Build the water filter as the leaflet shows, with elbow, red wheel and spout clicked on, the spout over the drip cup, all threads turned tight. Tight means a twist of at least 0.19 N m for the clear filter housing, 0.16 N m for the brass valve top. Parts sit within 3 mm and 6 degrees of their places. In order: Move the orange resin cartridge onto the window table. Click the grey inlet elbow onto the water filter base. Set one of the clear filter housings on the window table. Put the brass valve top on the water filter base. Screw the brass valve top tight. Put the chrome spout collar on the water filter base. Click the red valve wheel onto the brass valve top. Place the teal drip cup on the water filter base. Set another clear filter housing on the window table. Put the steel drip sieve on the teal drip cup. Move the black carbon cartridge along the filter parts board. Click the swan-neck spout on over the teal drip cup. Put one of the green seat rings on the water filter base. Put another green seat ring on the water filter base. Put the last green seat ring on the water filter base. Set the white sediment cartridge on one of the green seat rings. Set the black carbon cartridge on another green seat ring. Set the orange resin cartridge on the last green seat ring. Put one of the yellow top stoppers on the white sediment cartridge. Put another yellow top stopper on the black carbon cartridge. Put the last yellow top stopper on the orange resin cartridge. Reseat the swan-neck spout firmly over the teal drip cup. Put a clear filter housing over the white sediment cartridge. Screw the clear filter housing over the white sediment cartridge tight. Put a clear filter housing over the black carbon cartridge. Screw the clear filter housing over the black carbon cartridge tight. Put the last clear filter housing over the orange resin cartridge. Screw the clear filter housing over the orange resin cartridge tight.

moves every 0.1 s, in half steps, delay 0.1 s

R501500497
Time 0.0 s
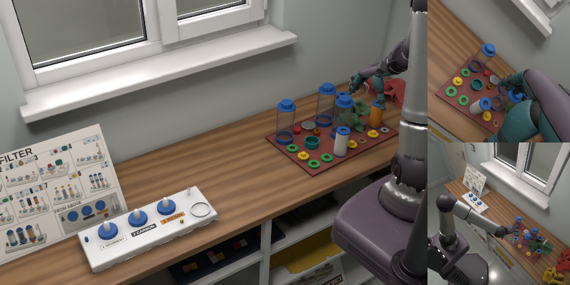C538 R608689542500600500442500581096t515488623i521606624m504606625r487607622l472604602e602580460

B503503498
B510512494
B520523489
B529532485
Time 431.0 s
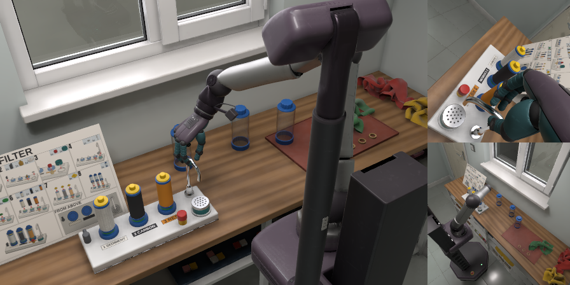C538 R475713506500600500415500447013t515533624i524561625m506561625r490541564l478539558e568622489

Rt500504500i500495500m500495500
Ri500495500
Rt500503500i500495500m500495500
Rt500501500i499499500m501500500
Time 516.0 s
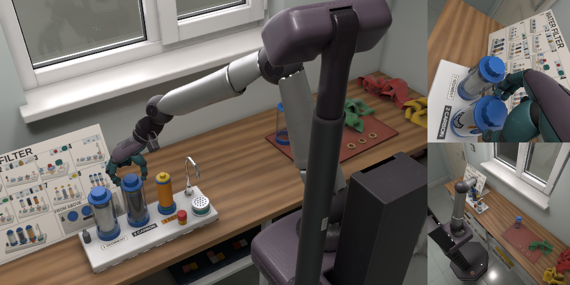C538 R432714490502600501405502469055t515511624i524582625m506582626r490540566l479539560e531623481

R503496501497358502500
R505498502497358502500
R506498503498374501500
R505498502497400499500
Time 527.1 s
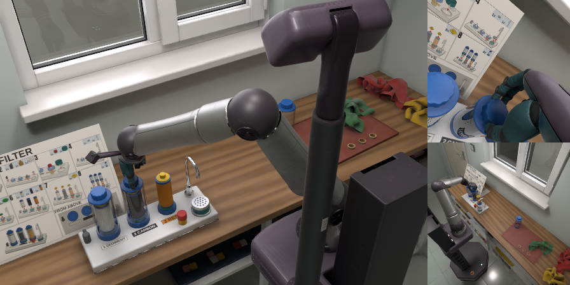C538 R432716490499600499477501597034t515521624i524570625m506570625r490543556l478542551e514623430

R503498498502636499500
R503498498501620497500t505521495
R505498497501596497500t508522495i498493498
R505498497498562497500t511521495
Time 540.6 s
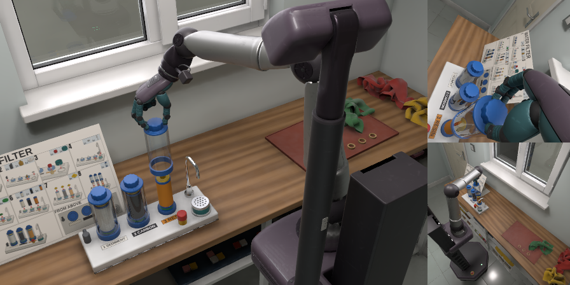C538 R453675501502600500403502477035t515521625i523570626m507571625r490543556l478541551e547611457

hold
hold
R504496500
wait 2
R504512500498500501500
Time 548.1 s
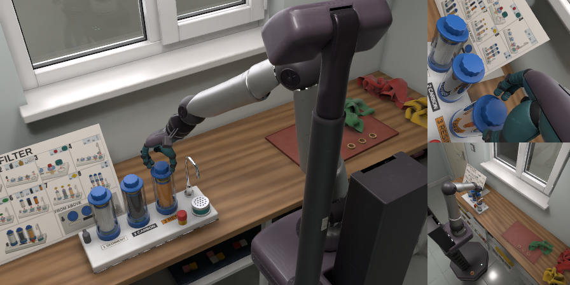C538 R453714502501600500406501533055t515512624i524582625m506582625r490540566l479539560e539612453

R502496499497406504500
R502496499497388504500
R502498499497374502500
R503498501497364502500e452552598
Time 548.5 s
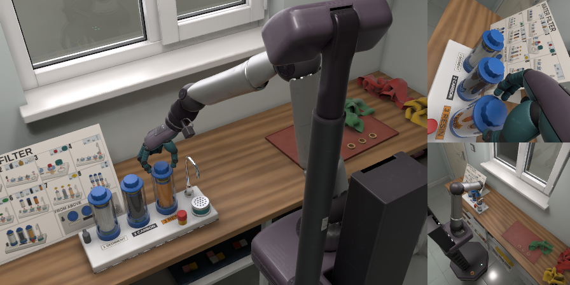C538 R453714501501600501403501476055t515512624i524582625m506582625r490540566l479539560e539614466

R504500500497366502500
R507500501496384500500
R506500499497410499500
R506500499499446498500
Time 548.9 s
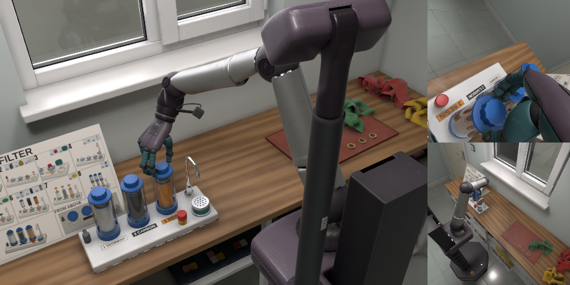C538 R453714502500600501445500416055t515512624i524582625m506582625r490540566l479539560e531623481

hold
hold
R503498501
hold
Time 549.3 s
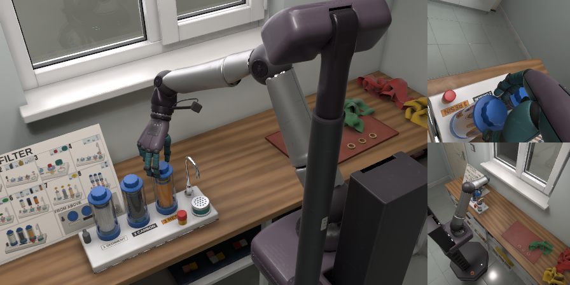C538 R453714501500600500460500408055t515512624i524582625m506582625r490540566l479539560e528626485

Rt500501500i500499500m501499500
Rt500505500i500495500m501495500
R503500498
R503502498t500505500i500495500m500495500
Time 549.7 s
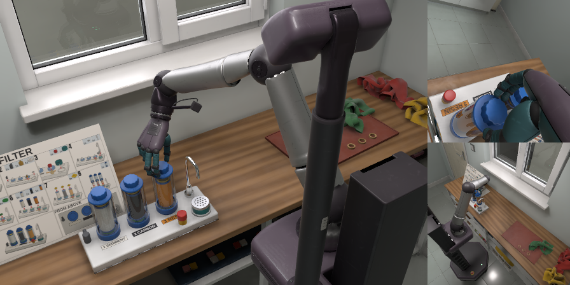C538 R453714502500600500460500408050t515514624i524579625m507580625r490540566l479539560e528626485

Rt500504500i500495500m500495500
R502502499t500504500i500495500m500495500
R502502499t500504500i500495500m500495500
R503504501t500504500i500496500m500495500
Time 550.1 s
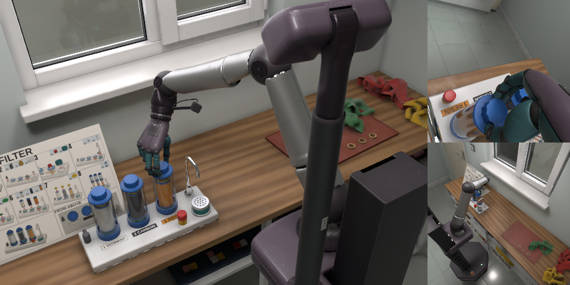C538 R453714501500600500460500408040t515519624i524573625m507575625r490540566l479539560e528626485

Rt500499500i500495500m500494500
R503506501500518500500i500501500
R503506501500546500500i500501500m499494500
R504506503500582500500m499494500
R504506503502612499500
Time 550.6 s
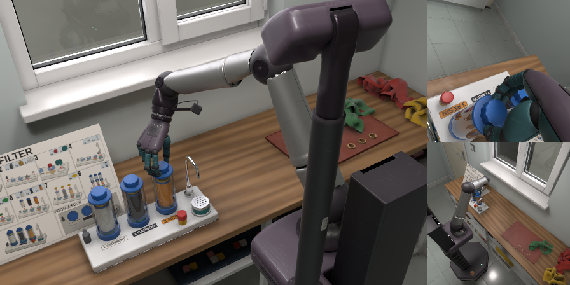C538 R452714501500600500447500415039t516517624i524572625m507571626r490540566l479539560e531623482

R505506502502632499500m500494500
R505506502501642497500m500494500
R508506502500632500500
R508506502500616500500t500503500i500499500m500498500
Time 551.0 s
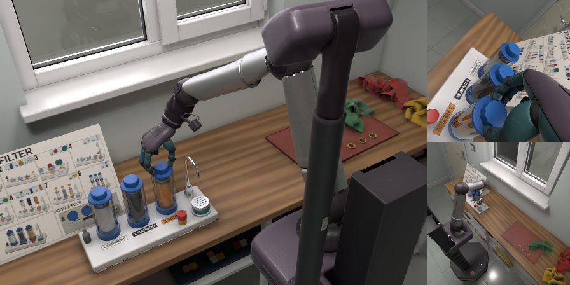C538 R452714501500600500406500465039t515516624i524572625m506569626r490540566l479539560e537616471

R509506500500600500500t501510499i500496499m500496498r500500499l500500499
R509506500499588498500t501516497i499493498m500493497r500500497l501500497
R506506499500578500500t501517497i499493499m499490497
R503506498500570500500t501515497r500500497
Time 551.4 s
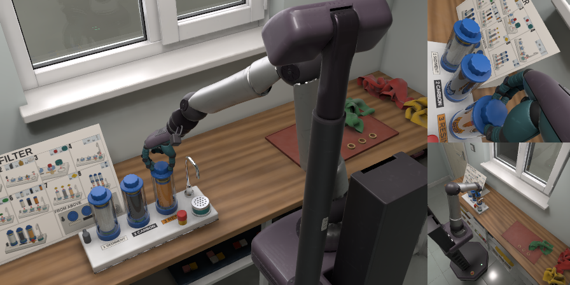C538 R452715502500600500404500527036t515519624i524570625m507570625r490540565l479539559e540612457

R503504498500566500500i499493499m499489497r500500497l501500497
R503506498500564500500e461508426
R503506498501568497500t501515497m500490497r500500497
R503506498501572497500r500500497l500500498
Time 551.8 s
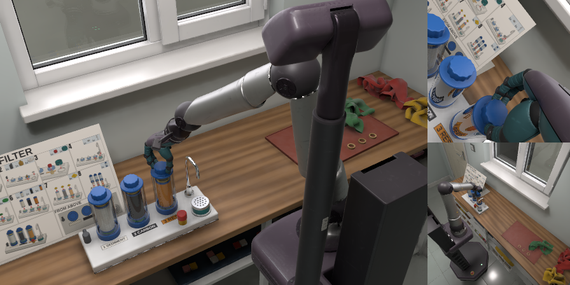C538 R452715502499600499422500563034t515519624i523569625m506569625r491540561l480539555e535612445

R503504498502576499500
R503504498502582499500
R503504498502602499500r499501498l500501498
R503504498500622500500e395582410
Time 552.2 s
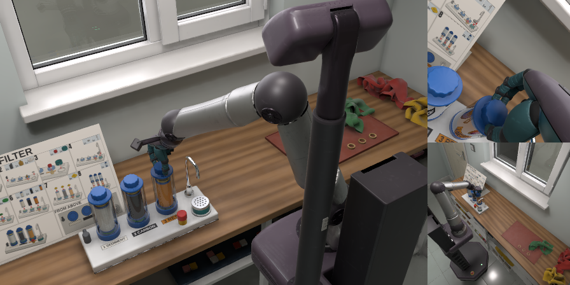C538 R453715502500600499462500592034t515519624i523569625m506569625r491540558l479539553e521620426

R503504498500636500500
R502504499500642500500
R502504499500644500500r500502499l500501499
R501504497500644500500
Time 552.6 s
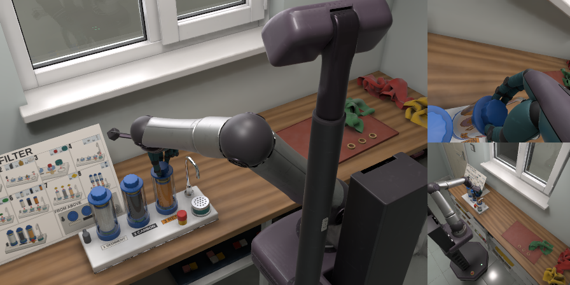C538 R453715502499600500529501596034t514519624i523569625m506569625r490541557l479540552e507631417

R501504497499644498500
R501504497499638498500
R499504498497616499500t504515498m500491498r500501500l500501500
R500504500498588501500
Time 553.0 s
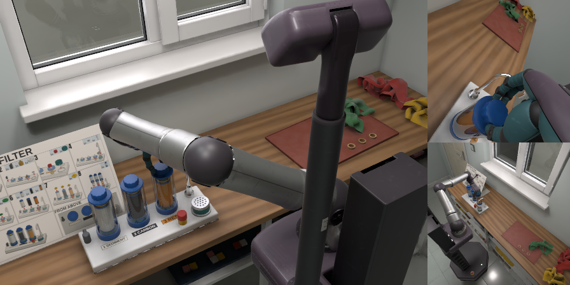C538 R453715502500600501591500542034t514519624i523569625m506569625r490542556l478541551e490647425

R500504500498554501500
hold
hold
hold
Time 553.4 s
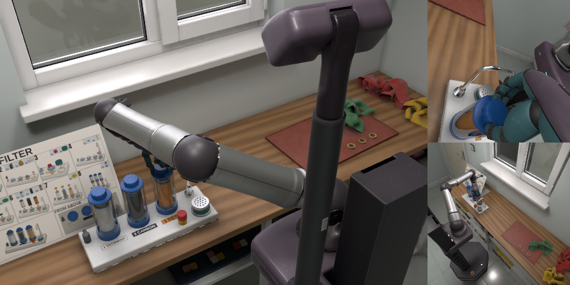C538 R453715502500600500600500504034t514520624i523570625m506569626r490543556l478542551e485652434

Rt503513497
Rt501506499i500497499m500495499
R500502500t500499500i500501500m500501500
R500500500t500498500i500502500m500502500
R501498502500496500500t500496500i500504500m500504500
R501496502500472500500t500490500i500511500m500512500r500498502l500499502
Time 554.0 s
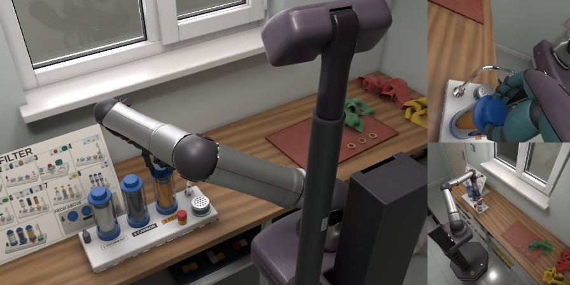C538 R453715502500600500600500503038t514519624i524572625m506572625r490543556l478542551e485652434

R503494501501442502500t501493500i500511500m500513500r500497504l501498503
R503494498501406502500i500507500m500511499r500498507l501498506
R503494498500380500500m500503500l500499503
R501496497500366500500m500499500r500500504l500500502e579428419
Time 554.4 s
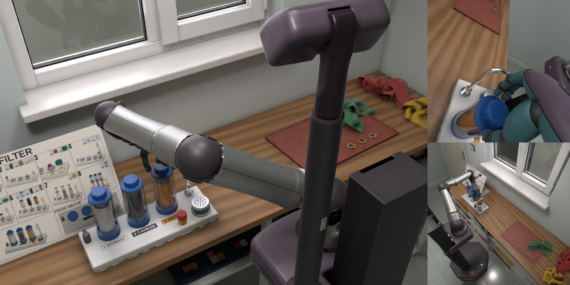C538 R453715502499600500595501530057t515511624i524582625m506584625r490540560l478540554e488648428

R502498499502360499500m500497500r500500502l500500502
R502498499502360499500t500501500r500500502
R503498496502358499500r500500502
R503500496501358502500l500500502
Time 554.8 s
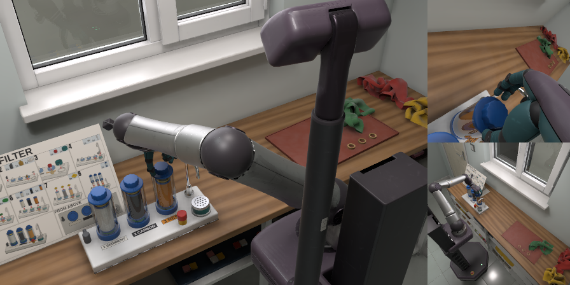C538 R453714502500600499544501590056t515511624i524582625m506582625r490540564l478540557e503635418

R503500496501362502500
R503500496501378502500
R503498496501396502500l501499501
R501498497501410502500
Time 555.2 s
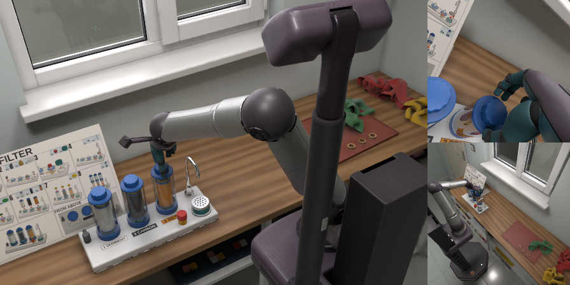C538 R453715502501600499466502594055t515512624i524582625m506582625r490540566l478540559e523619427

R502496499501418502500e565470592
R503496501500424504500e553480583
R504494500499430503500
R504496500499432503500
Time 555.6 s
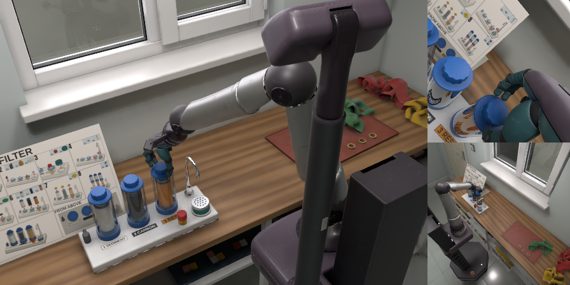C538 R453715502501600499424501565055t515512624i524582625m506582625r490540566l479539560e534613443

R503496501499428503500
R503494501499420503500e520504573
R502494499499414503500
R499494498497402504500
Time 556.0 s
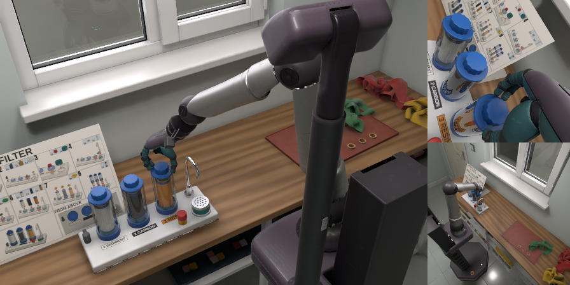C538 R453715502502600500404502528055t515512624i524582625m506582625r490540566l479539560e539612456

R502496499497386504500
R503496501497372504500
R503496501497364502500
R505498502497370502500
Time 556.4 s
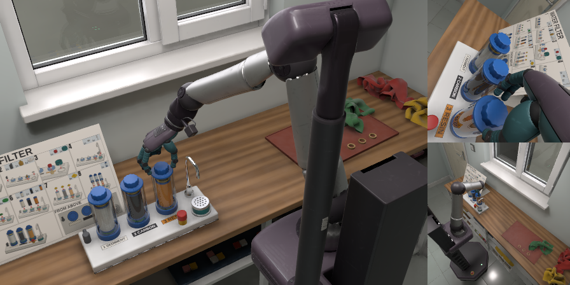C538 R453714501501600501410501456055t515512624i524582625m506582625r490540566l479539560e535618474

R505498502497392499500
R507498501497424499500e460540543
R504498500499458498500
R504500500500482500500
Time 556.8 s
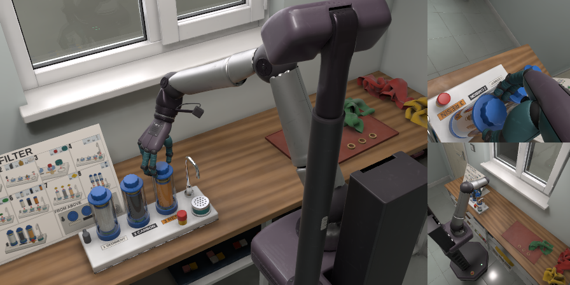C538 R453714502500600500448500415055t515512624i524582625m506582625r490540566l479539560e529624482

hold
hold
hold
Rt500505500i500495500m500496500
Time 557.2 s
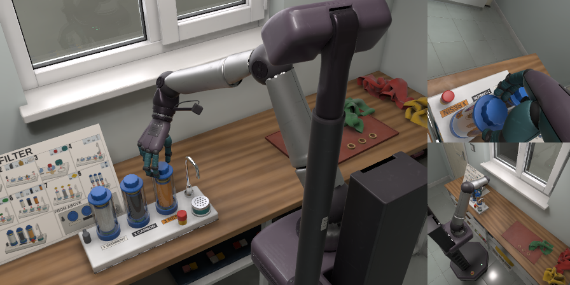C538 R453715502500600500455500411055t515512624i524582625m506582625r490540566l479539560e528625483

R502500499m500495500
Rt500505500i500495500
R503502498t500504500i500495500m500495500
R503502498t500504500i500495500m500496500
R503502498i500495500m500496500
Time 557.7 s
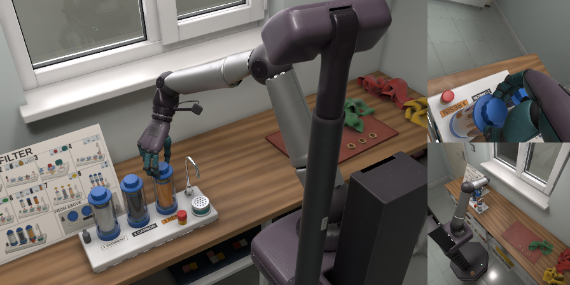C538 R453715502500600500455500411044t515517624i524576625m506577625r490540566l479539560e528625483

R503504501t500504500i500495500m500496500
R503504501500504500500t500499500i500495500m500496500
R503504501500528500500i500494500m500496500
R504506500500558500500m500496500
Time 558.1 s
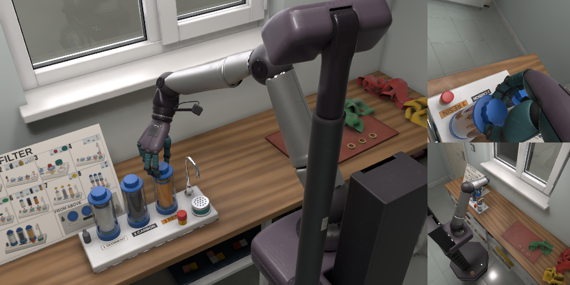C538 R453715501500600500453500412039t515518624i524574626m506571625r490540566l479539560e528625483

R504506500502594499500i499493499m500495500
R504506503502618499500i499492499m501500500
R505506504502634499500t500501500m500501500
R506506503502636499500
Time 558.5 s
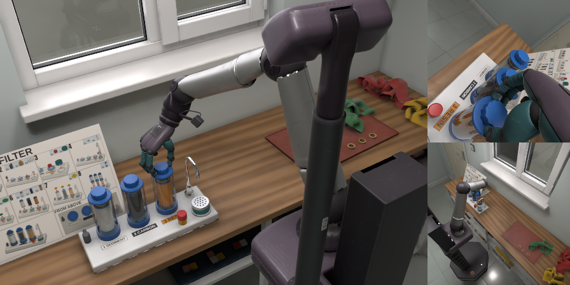C538 R452715501500600500410500457039t515516624i524571626m506569625r490540566l479539560e536617472

R508506502502624499500
R508506502502606499500i499493500
R508506502502592499500
R508508502502582499500i499493500
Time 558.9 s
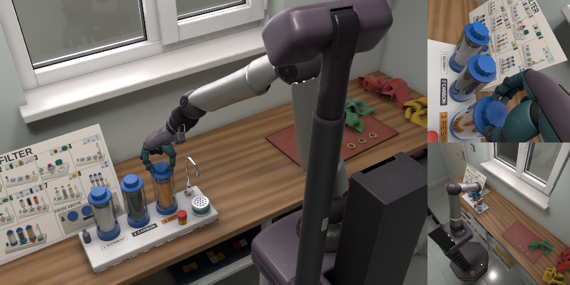C538 R452715501500600499401500516038t514517624i525570626m506570625r490540566l479539560e539613461

R507508501502576499500i499490499
R507508501500570500500i499489499
R506508499499568498500i499488499e458508425
R506508499501570497500t501505500i498493498m500498500e453514423
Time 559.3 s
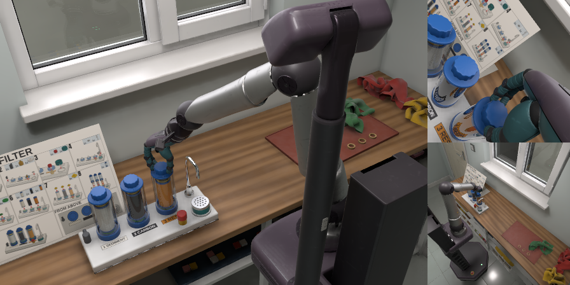C538 R452715502498600499421499561037t515517624i526567627m506570625r490540566l479539560e535612446

R507510501500576496500t501512499i497491497m500495499r500500498l500501498
R507508501500582496500t502517497i497489496m500492498r500500497l501500497
R507508501500592496500t501517496i497487496m500492497
R507506501501608497500t501518496i497486496m500491497r500500497l501500497
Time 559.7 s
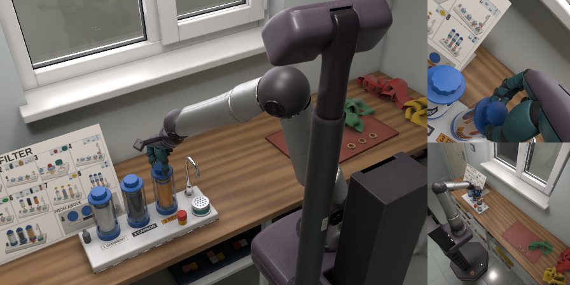C538 R452715502499600499450500587034t515519625i525566627m506569626r490540564l479539558e529615435

R507506501501624497500r500500497
R508506498501636497500l500500497
R508506498501640497500r500500497l500500498
R505506497499642498500
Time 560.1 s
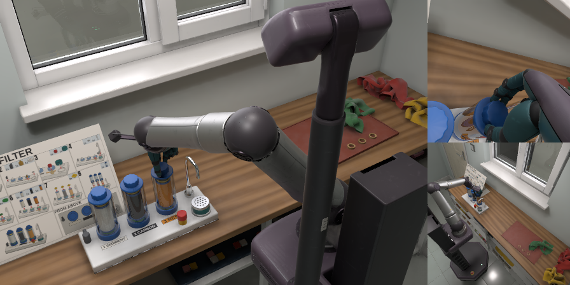C538 R452715502499600500520500598033t515519624i525566626m506569625r490540561l479539555e512627419

R505506497497640499500r500501497l500501498
R504506495497640499500
R503506494497634499500
R502506495497612499500t503518497i498487497r499501499l500501499
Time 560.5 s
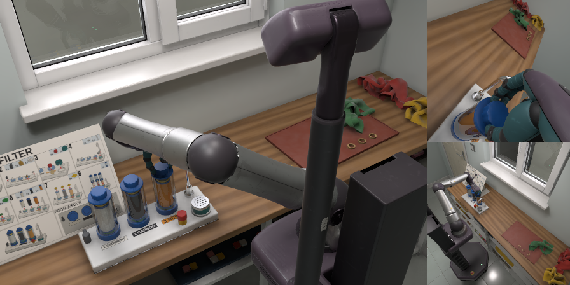C538 R453715503499600501586500551033t514519624i524566626m506569625r491541558l479540552e494643422

R502506495497584499500
R500506496496550500500
R500506496r500501499l500501499
hold
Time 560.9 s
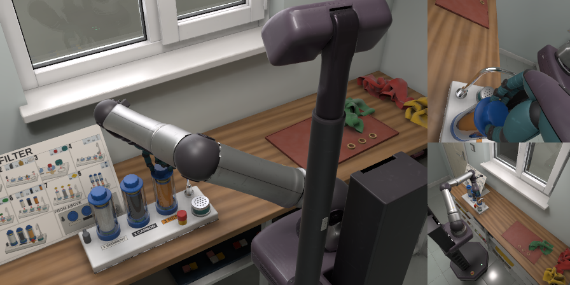C538 R453715503501600501600499506033t514519624i525565627m506569625r490542557l478541552e485652434

hold
Rt503516497i498488496r500501499
R500504496t501507499i499495499m500496499
R498502497t500499500i500501500m500501500r500499500
R498500497499496503500t500497500i500503500m500503500r500499501
R500498496499472503500t500495500i499504500m500504500
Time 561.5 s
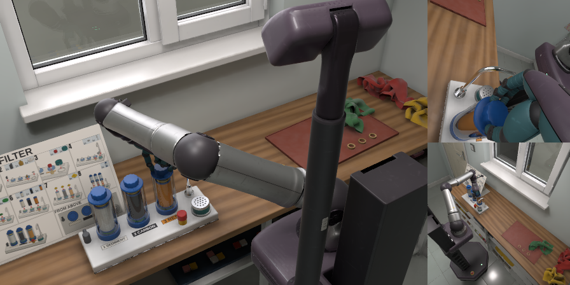C538 R453715502501600500600499505035t514519624i526567627m506571626r490542556l478542551e485652434

R501498497500440500500t500488500i499518499m500511500r500500503l500499501
R501496497500406500500t501493500i498519498m500512499r500499503l501498505
R503496498500382500500t501498500i498517497m500507499r500499507l500499504e563440419
R503496498500366500500i499502499l500499503
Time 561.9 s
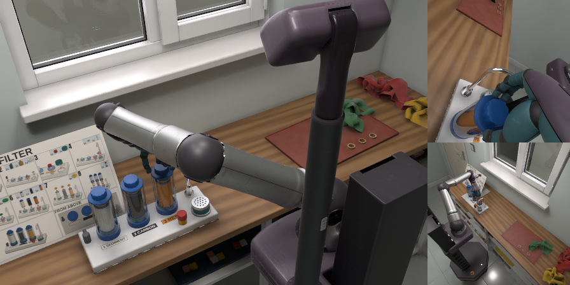C538 R453715502500600500594500533057t514510624i524582626m506581626r490541558l478541552e489648428

R503496498500360500500i500496500m500498500l500500502
R502498499503358501500r500500502
R502498499503360501500r500500502l500500502
R503500496503360501500i500498500
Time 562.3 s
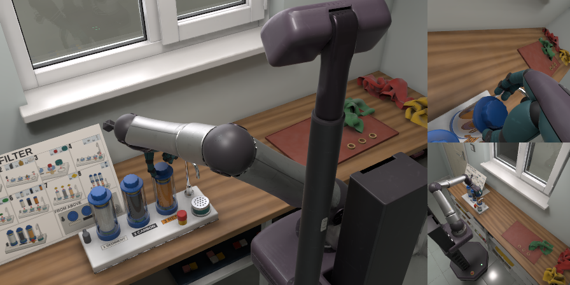C538 R453715502500600499542501591056t515512624i524583625m506582625r490541564l478540556e504633418

R502500495500362500500l500500502
R503500496501378502500
R503498496501398502500
R503498496501412502500
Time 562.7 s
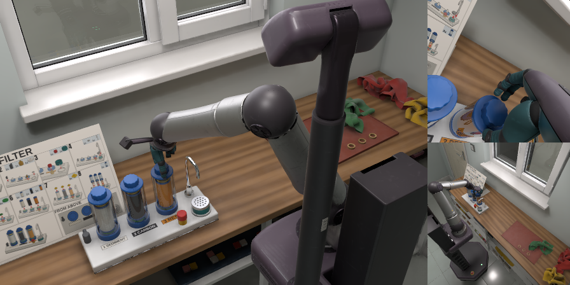C538 R453715502501600499464502593055t515512624i524582625m506582625r490541565l478540558e523618429

R501496497501420502500e559474586
R503496501499424503500l501499501e549482580
R503494501499428503500
R503496501499430503500
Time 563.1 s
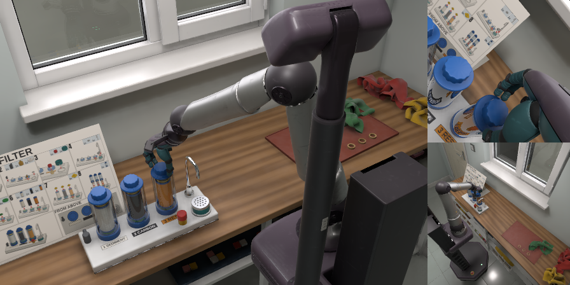C538 R453716501502600499420502561055t515512624i524582625m506582625r490541566l478539559e535612447

R503496501499428503500e529500573
R503496501499420503500
R502494499499412503500
R502494499497402504500
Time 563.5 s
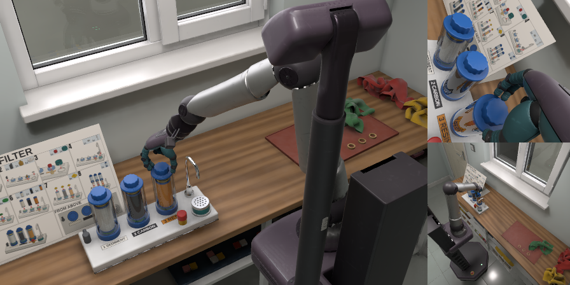C538 R453715502502600500404502527055t515512624i524582625m506582625r490541566l479539559e539612456

R502496499497386504500
R502498499497372504500
R504498500497362504500
R505498502497370502500e447556585
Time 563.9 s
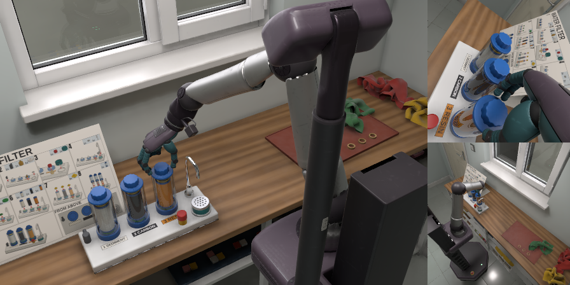C538 R453715501501600501407501464055t515512624i524582625m506582625r490541566l479539559e537616470

R507498501497392499500
R506498499497422499500
hold
R504498500500482500500
